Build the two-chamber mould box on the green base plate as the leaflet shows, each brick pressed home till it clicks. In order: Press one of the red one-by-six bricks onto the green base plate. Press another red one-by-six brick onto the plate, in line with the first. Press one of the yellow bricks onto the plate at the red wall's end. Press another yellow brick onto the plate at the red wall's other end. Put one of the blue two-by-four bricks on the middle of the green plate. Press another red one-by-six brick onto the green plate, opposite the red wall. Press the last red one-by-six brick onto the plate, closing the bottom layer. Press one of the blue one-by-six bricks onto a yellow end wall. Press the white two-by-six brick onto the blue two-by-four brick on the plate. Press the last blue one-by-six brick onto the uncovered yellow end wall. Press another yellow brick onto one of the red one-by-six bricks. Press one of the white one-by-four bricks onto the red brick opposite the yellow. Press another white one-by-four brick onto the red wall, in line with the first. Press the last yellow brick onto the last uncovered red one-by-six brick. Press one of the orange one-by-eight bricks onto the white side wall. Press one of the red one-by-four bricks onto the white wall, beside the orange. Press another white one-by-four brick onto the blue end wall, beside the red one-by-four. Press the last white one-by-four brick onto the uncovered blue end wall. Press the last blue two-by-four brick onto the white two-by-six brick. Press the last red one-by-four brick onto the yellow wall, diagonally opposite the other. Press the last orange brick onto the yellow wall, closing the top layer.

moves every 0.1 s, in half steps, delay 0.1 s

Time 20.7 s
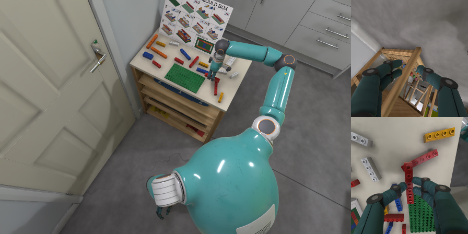C566 R559753426500600498450498413010t500486644i512513646m488513646e627689398 L489900238505566425579543543030t500524646i512477647m488477647e478787277

R375500512e383504523
R376500513499500502500t500520491
R379500512499500502500
R386502511499500502500
R402506508499500502500
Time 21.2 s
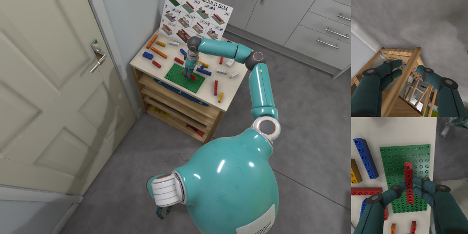C566 R522753430498600496449496414010t500486645i512513646m488513646e588693403 L489900238505566425579543544030t500524646i512477647m488477647e478787277

R422510507t500519491i500484494m500484494
R449514508
R469516504t500518492i500485494m500485494
R487516503t500517492i500486494m500486494
R497512501t500516492
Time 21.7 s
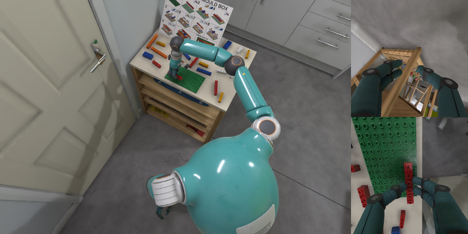C566 R506757431498600495449495414010t500486645i512513647m488513647e573697400 L489900238505566425579543543030t500524646i512477647m488477647e479787277

R500508500t500515493i500487494m500487494
R500506500i500488495m500488495
hold
Ri500487495m500487495
hold
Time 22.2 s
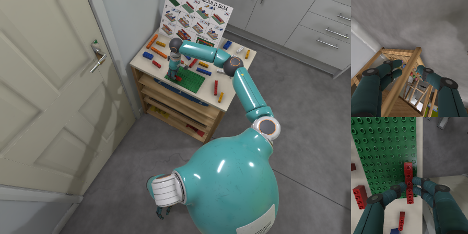C566 R506759431498600496449495414010t500486645i512513646m488513646e573697400 L489900238505566425579543543030t500524646i512477647m488477647e479787277

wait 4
R505502498503500499500e508492502
R509506496505498498500e514490503
R508506497
R503506499
R500508500
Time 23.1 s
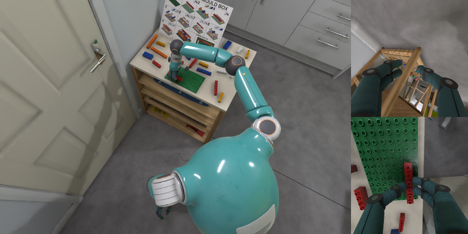C566 R507759431498600498450498414010t500486645i512513646m488513646e575696401 L489900238505566425579543543030t500524646i512477647m488477647e479787277

R500508500
R500506500
R500506500
R500510500
R500514500
